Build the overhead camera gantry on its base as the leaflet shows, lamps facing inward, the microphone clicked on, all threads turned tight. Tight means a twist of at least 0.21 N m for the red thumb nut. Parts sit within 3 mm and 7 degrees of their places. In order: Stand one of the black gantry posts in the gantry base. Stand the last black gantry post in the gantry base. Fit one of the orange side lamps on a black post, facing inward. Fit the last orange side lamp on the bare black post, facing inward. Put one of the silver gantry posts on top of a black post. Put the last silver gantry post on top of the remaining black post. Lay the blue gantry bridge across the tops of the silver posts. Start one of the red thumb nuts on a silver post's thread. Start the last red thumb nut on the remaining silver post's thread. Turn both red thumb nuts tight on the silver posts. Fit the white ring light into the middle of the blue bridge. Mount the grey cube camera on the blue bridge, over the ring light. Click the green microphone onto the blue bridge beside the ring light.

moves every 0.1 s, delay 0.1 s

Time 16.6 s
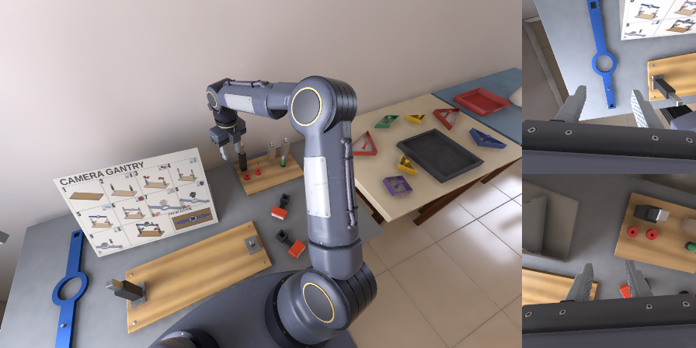C552 R471636385500600500578501563044e522553330 L348611294500600500599500514061e402538238

R511512545501515500500
R507512532500508500500
R504511518
R502509508
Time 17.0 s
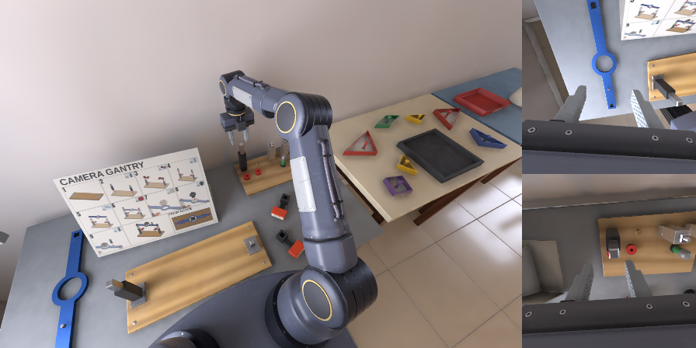C552 R476641405500600499591501541044e517566340 L348611293500600500599500514061e402538238

R501504502501500500500
hold
hold
R501503498501499500490
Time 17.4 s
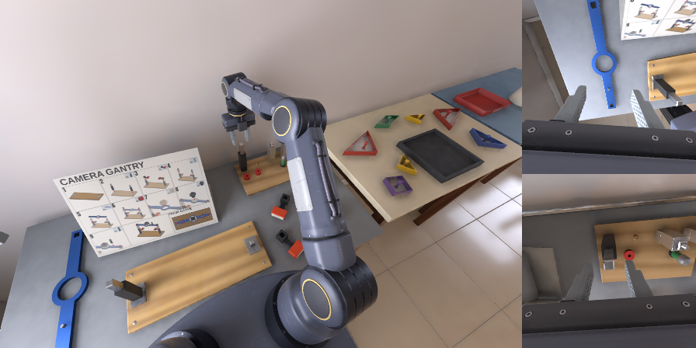C552 R476644407500600500592500540044e516569341 L348611293500600500599500514061e402538238

R501507498
R501514498
R500521499
R500524499
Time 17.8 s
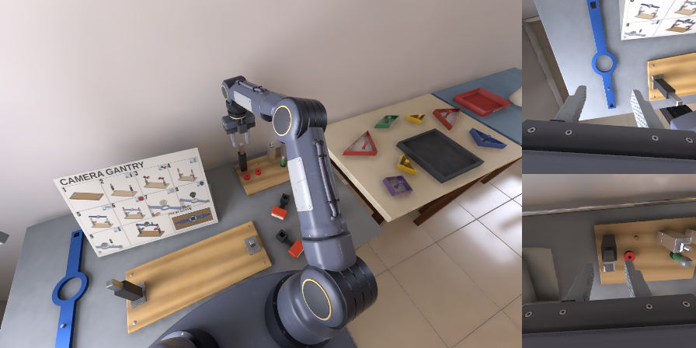C552 R476647407500600501591500541035e517569342 L348611293500600500599500514061e402538238

R501522499
R501516499
R501510499
hold
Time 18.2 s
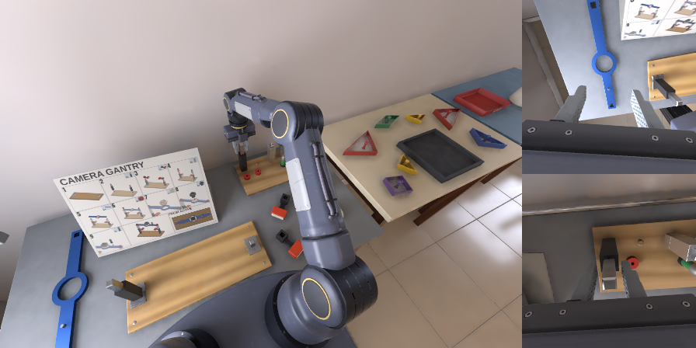C552 R476656407500600500591500541034e516572343 L348611293500600500599500514061e402538238

R501501499
hold
R501499499500500500466
hold
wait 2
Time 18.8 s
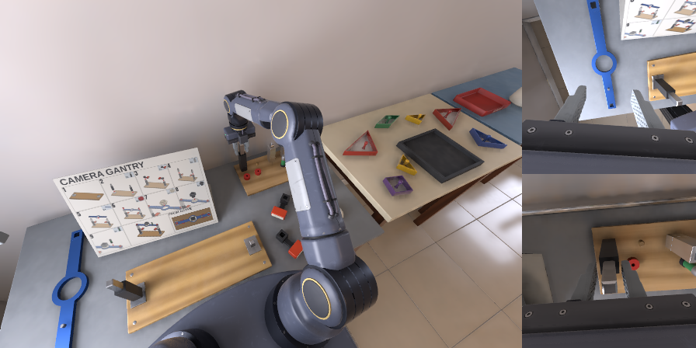C552 R476658407500600501591500541034e516573344 L348611293500600500599500514061e402538238

hold
hold
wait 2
R500493500
R501486498
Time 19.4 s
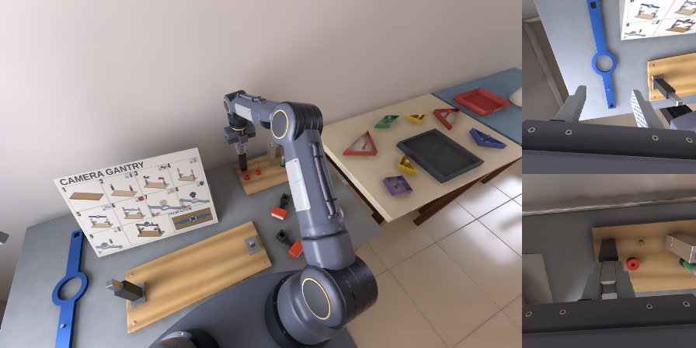C552 R476658407500600501591500541016e516573344 L348611293500600500599500514061e402538238

R502476490e508486493
R504470478
R506473462
R508481449
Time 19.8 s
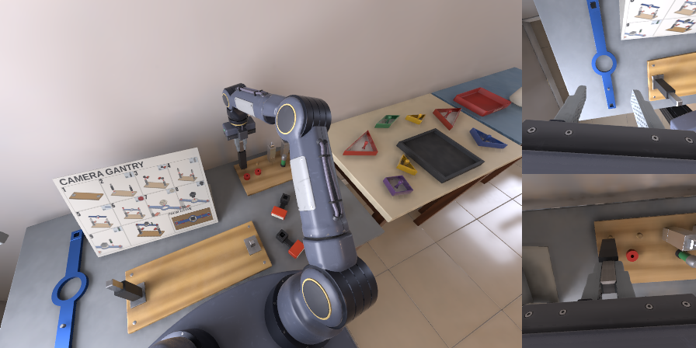C552 R477649402500600501591500541016e519566340 L348610293500600500599500514061e402538238

R510488442
R510492440
R509495440
R509496441
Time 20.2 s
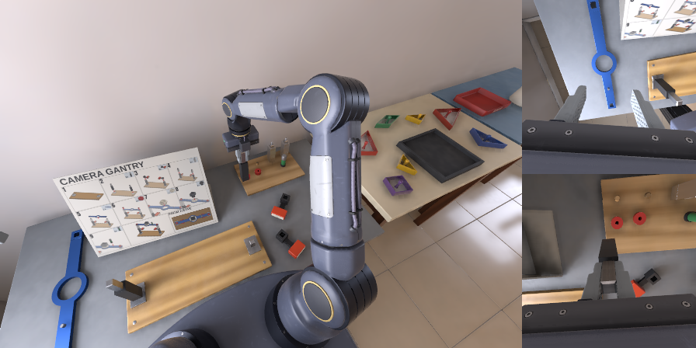C552 R480643379500600501591500541016e528549326 L348610293500600500599500514061e402538238

R510497441
R510498442
R509499440
R509499442
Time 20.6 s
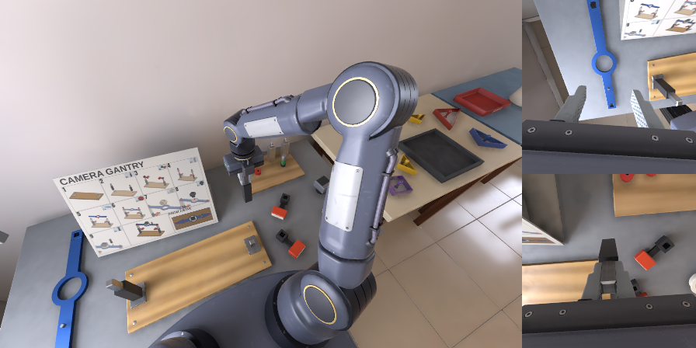C552 R484642354500600501591500541016e535539313 L348610294500600500599500514061e402538238

R509501444499501500500
R509502445
R507504454
R506505464
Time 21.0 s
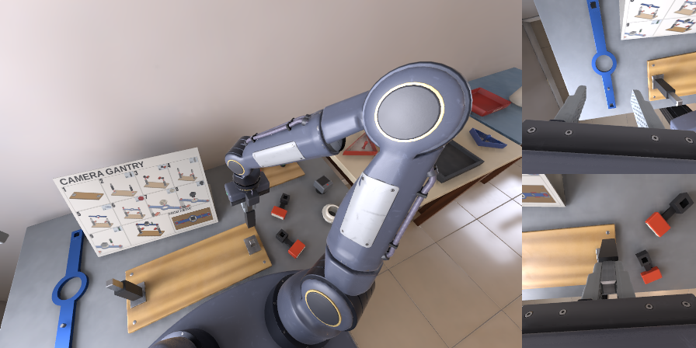C552 R487643329500600501592500540016e541534301 L348610294500600500599500514061e402538238

R504506477
R502506487
R501504495
R501501498
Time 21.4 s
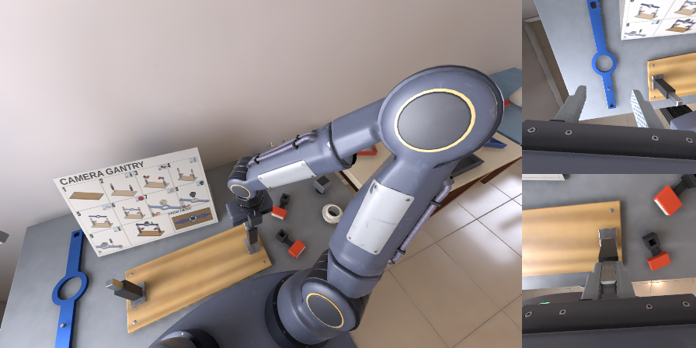C552 R489645318500600500592500540016e542533298 L348610294500600500599500514061e402538239

hold
hold
R501500500
R500502500
R500504500
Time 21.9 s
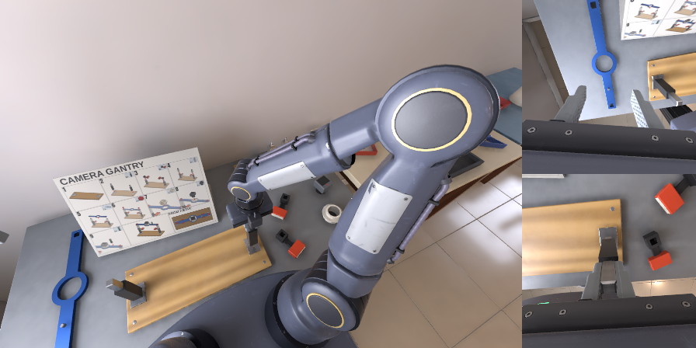C552 R489646318500600500591500540016e542533299 L348610294500600500599500514061e402538239

R500504501
R500504500
R501504500
R501504499
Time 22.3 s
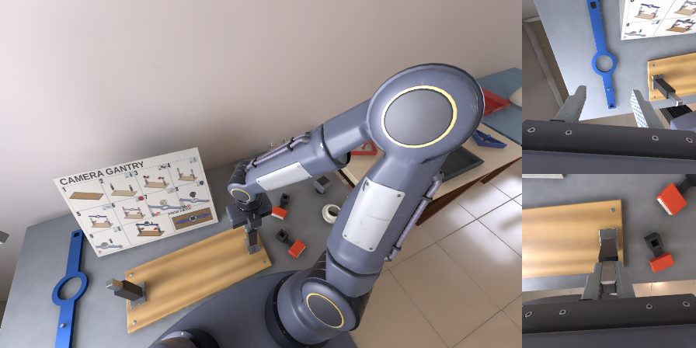C552 R489649318500600500592500540016e540533300 L348610294500600500599500514061e402538238

R501504499
R501505499
R501505500
R501505500
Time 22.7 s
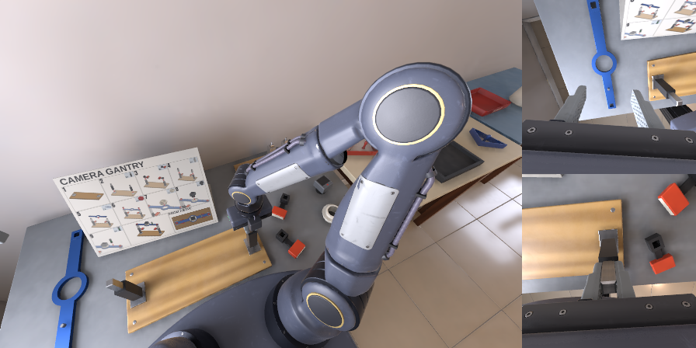C552 R489651318500600500592500540016e539534302 L348610294500600500599500514061e402538238

R501505499
R501505499
R501505499
R501505499
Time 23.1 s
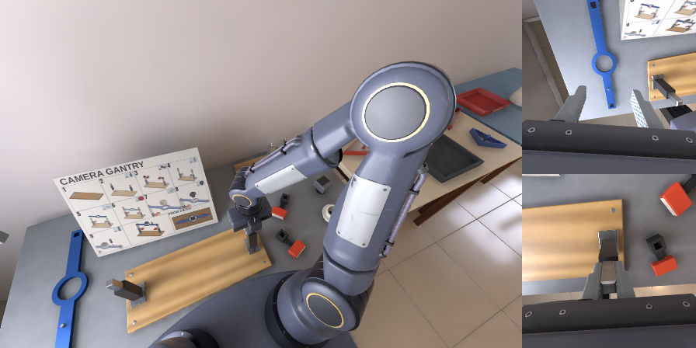C552 R489653318500600500591500540016e537534303 L348610294500600500599500514061e402538238

R501505500
R501503500
hold
R501501499
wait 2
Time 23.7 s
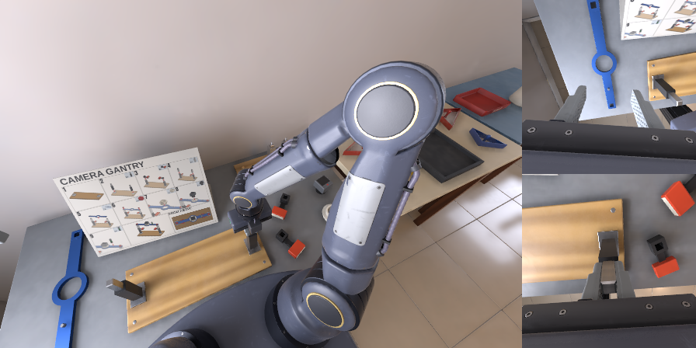C552 R489655318500600500592500540016e535535304 L348611294500600500599500514061e402538239

R501499500
hold
hold
hold
R501500499500500500513
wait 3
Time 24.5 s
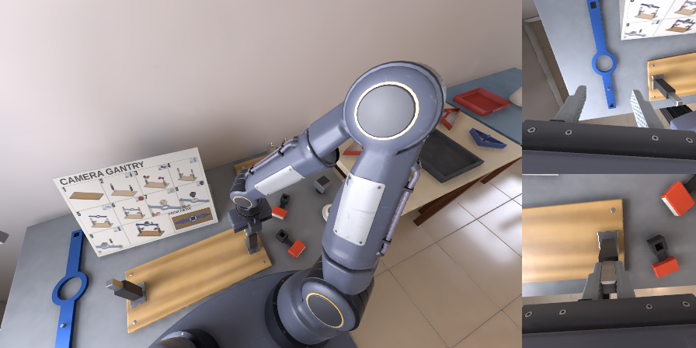C552 R489655318500600500592500540016e535535304 L348610294500600500599500514061e402538238

hold
hold
hold
R501495499
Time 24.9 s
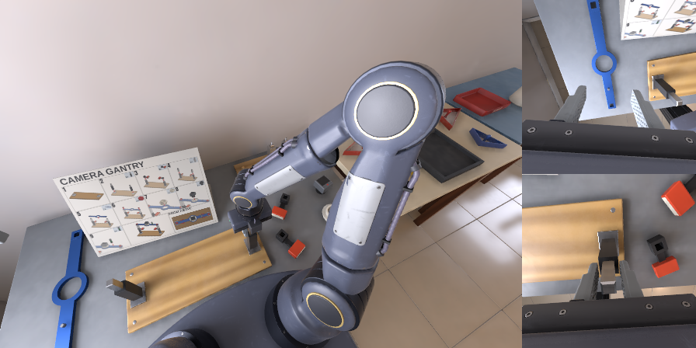C552 R489655318500600500591500540029e535535304 L348610294500600500599500514061e402538238

R500489499
R500479500
R501469500500500500529
R504468511
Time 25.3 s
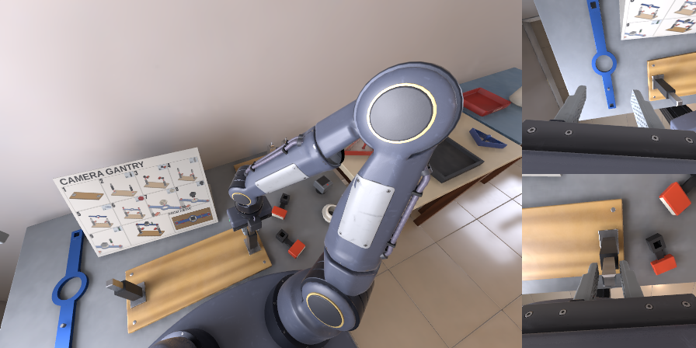C552 R489650318500600500591500540029e539534301 L348610294500600500599500514061e402538238

R509472527
R519492536
R530514537500498500500
R536534523500492499500
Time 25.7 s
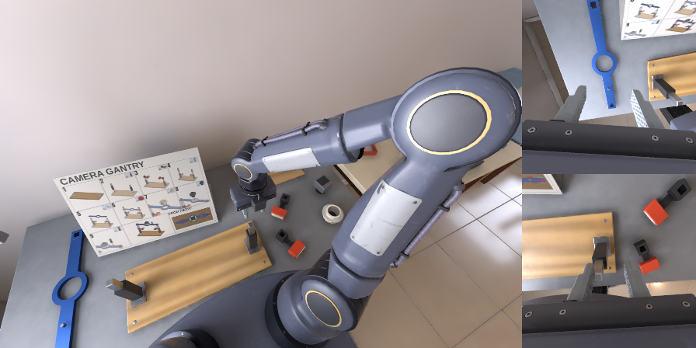C552 R493640328500600500592500540047e546533297 L348610294500600500599500514061e402538239

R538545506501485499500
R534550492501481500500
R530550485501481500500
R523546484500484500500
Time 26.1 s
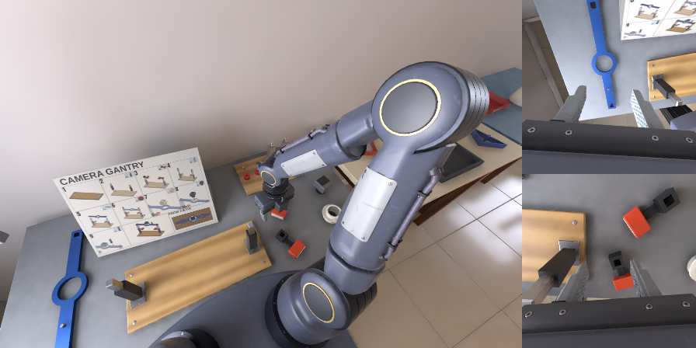C552 R508658333500600500582500557058e545536306 L348610294500600500599500514061e402538238

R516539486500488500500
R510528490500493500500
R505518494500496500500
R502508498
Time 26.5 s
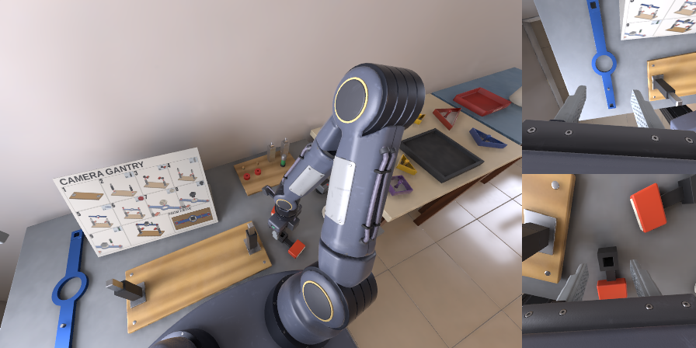C552 R515676327500600500570500572058e536542318 L348610294500600500599500514061e402538238

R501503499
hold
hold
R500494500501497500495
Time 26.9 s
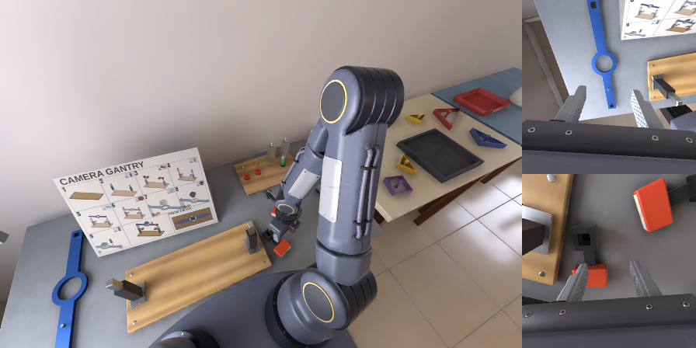C552 R516678327500600500569500573058e533543320 L348610294500600500599500514061e402538238

R499489500501492500500
R497486499500483500500
R495486499500473500500
R490487501500464500500
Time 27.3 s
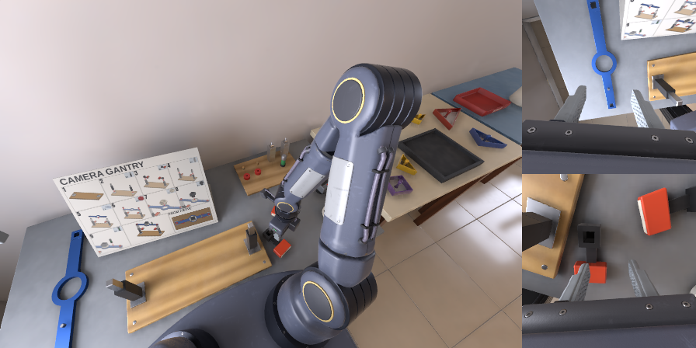C552 R515674327500600501559499581053e537541317 L348610294500600500599500514061e402538238

R486490501500458500500
R483494502500456500500
R483498502500457500500
R485505501500458500500
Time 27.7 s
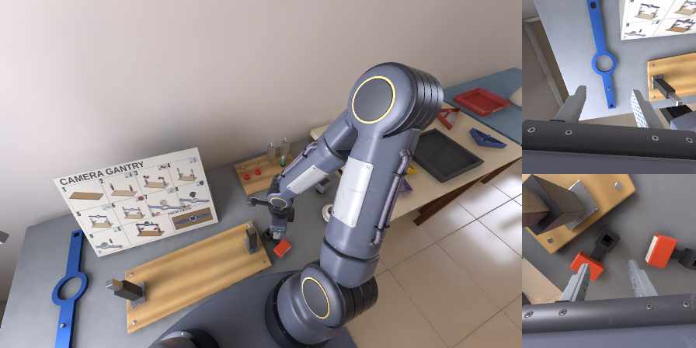C552 R509670328500600501503499600053e542541316 L348610294500600500599500514061e402538239

R488510501500459500500
R492512500500466500500
R496512500500474500500
R499512499500484500500
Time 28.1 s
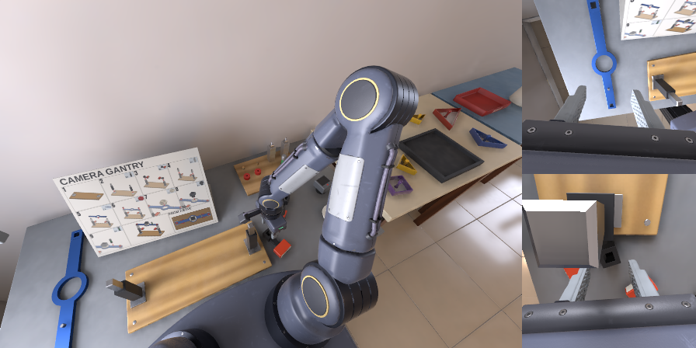C552 R503674328500600500446500584053e540546323 L348610294500600500599500514061e402538238

R500510499500492500500
R501505499
R501501499500499501500
hold
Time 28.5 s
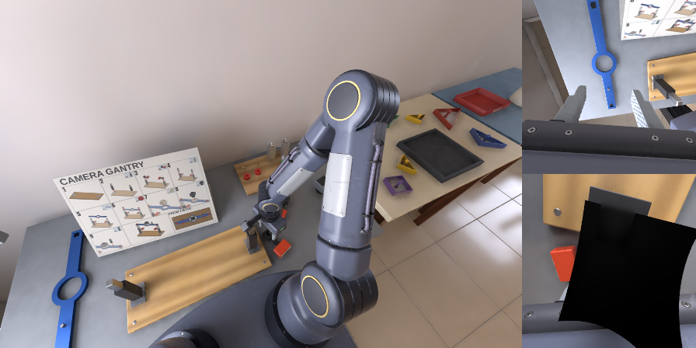C552 R503678328500600500433500575053e537549327 L348610294500600500599500514061e402538238

hold
R501503499500499500497
R501507499500498499500
R501511500
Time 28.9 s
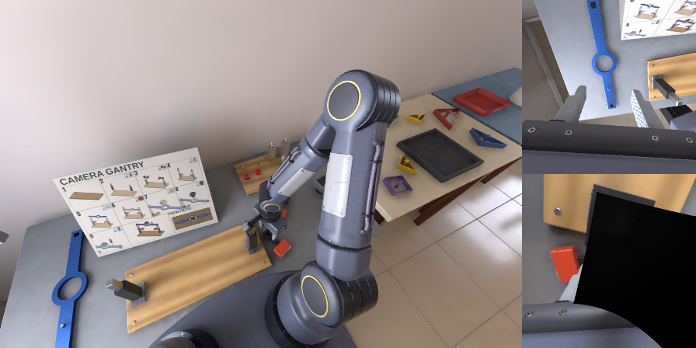C552 R503678328500600500432500574053e537549327 L348610294500600500599500514061e402538238

R501514499500499500500
R501513499
R501509499
hold
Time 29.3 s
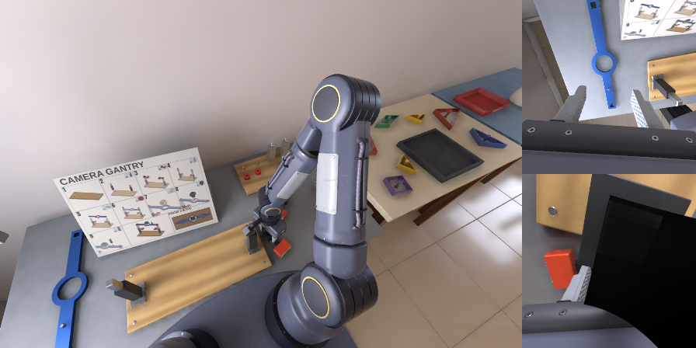C552 R503684328500600500431500572050e532552331 L348610294500600500599500514061e402538238

hold
hold
R501500500500500500460
R501500500500500500460
R501500499500500500460
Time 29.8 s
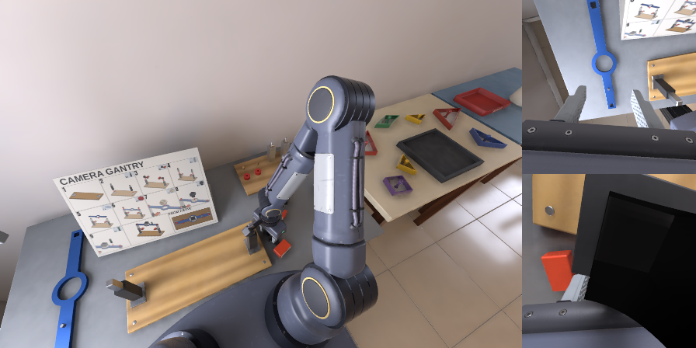C552 R503685328500600500431500573050e531553331 L348610294500600500599500514061e402538238

hold
R500499499501500500463
hold
R501500500500500500500
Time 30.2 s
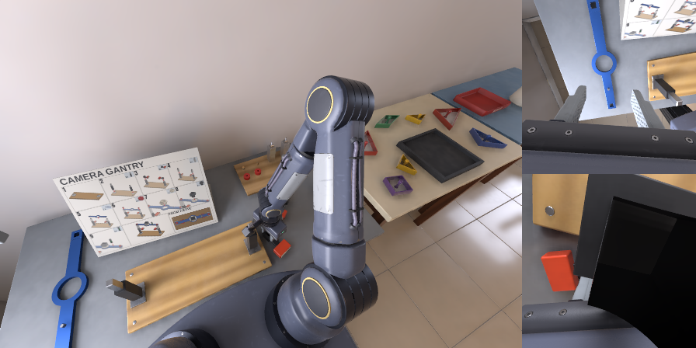C552 R503685328500600501431500572031e530553331 L348610294500600500599500514061e402538238

hold
hold
hold
hold
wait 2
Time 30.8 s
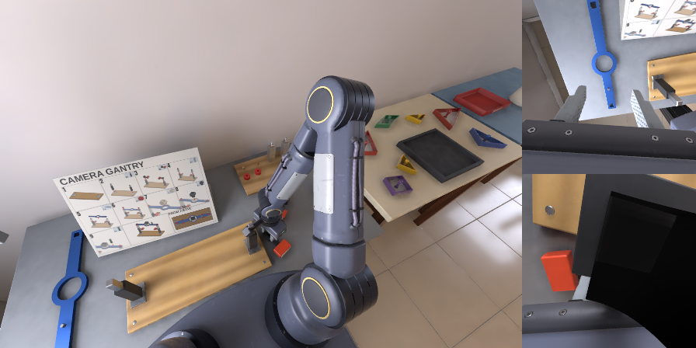C552 R503685328500600500431500572031e531553331 L348610294500600500599500514061e402538238

hold
R500500500
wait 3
R501493500
R501484500
R501470499
R500458499
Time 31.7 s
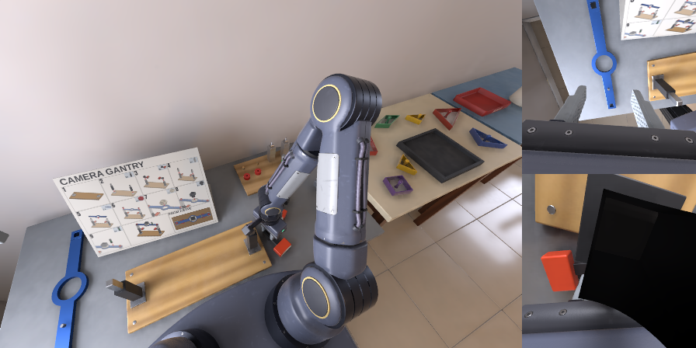C552 R503682328500600500431500572031e534551329 L348610294500600500599500514061e402538238

R497447499
R494442499
R488442499
R480443499
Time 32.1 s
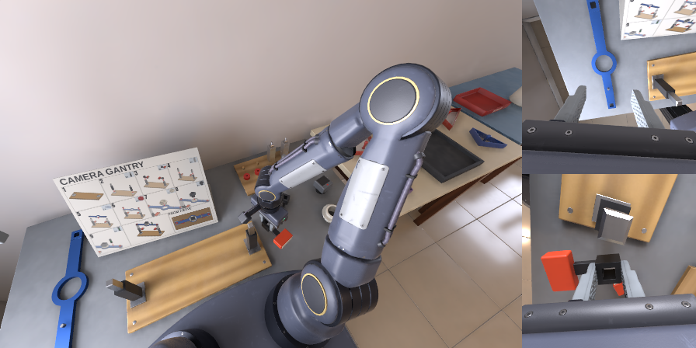C552 R502660328500600501431500573031e548540313 L348610294500600500599500514061e402538238

R469447498
R461454497
R453462494500497500500
R448472491500493500500
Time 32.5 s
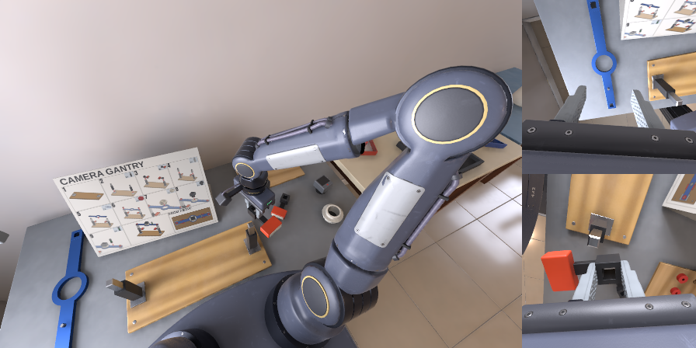C552 R489637328500600500431500572031e550536303 L348610294500600500599500514061e402538239

R445480488500487500500
R443487484500480501500
R443492481500476501500
R443496478500474500500
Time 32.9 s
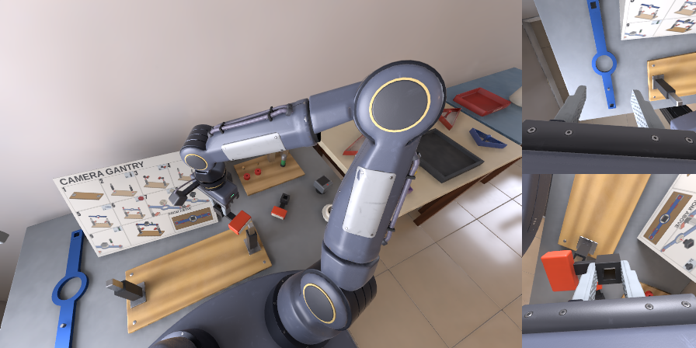C552 R466628323501600500418500558031e537539312 L348610294500600500599500514061e402538238

R443500475500473500500
R445502473500473501500e449520514
R448503471500473501500
R449505468500473501500
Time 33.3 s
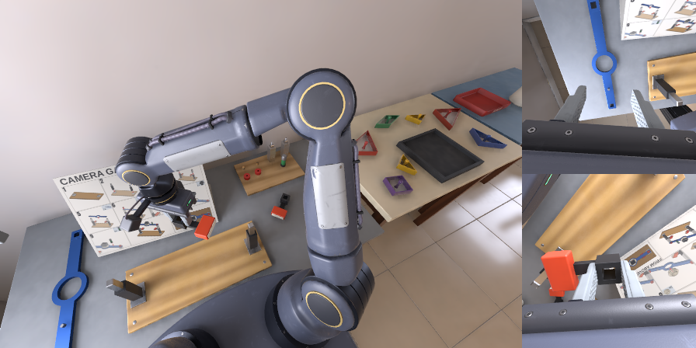C552 R441628313501600500402501521031e515546320 L348611294500600500599500514061e402538238

R452507466500474501500
R453508463500474501500
R455509462500475500500
R460510462500479500500
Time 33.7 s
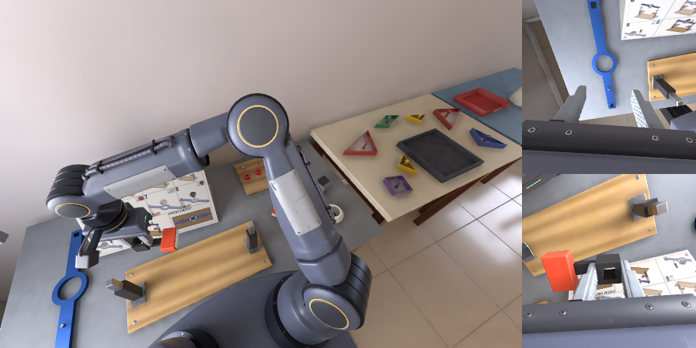C552 R419631298501600500402501481031e492555318 L348610294500600500599500514061e402538238

R468511466500486501500
R475510471500492501500
R485509481500496501500
R494507490
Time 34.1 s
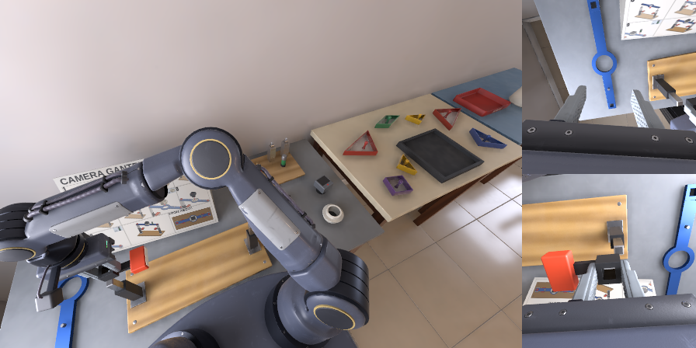C552 R403636283501600501409501459031e476563309 L348610294500600500599500514061e402538238

R499504496
hold
hold
hold
hold
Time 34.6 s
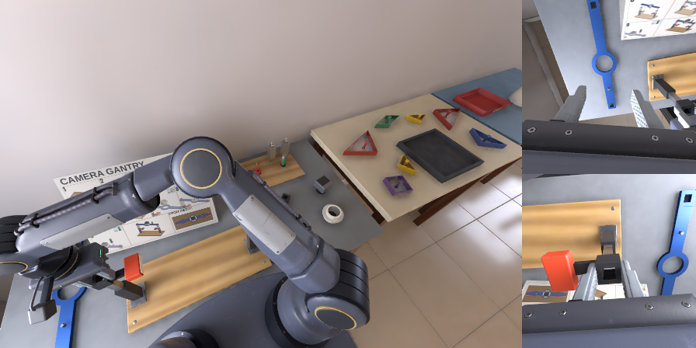C552 R401638281500600500409500458031e474565307 L348610294500600500599500514061e402538238

R502498499
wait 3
R502500500
R502501500
R502502499
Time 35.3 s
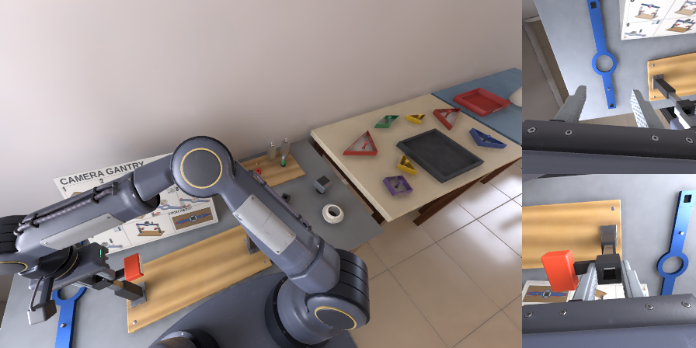C552 R402638281500600500409500458031e474565307 L348610294500600500599500514061e402538238

R503503499499500500500
R503504499
R502504499
R501504499
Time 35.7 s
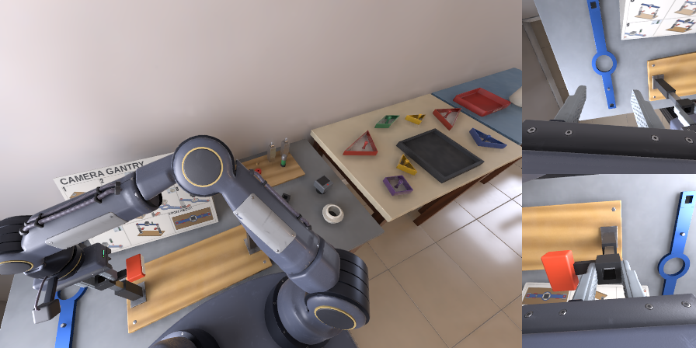C552 R402639281500600499409500458031e474565308 L348610294500600500599500514061e402538238

R501504499
R501505500
R501505500
R501505500
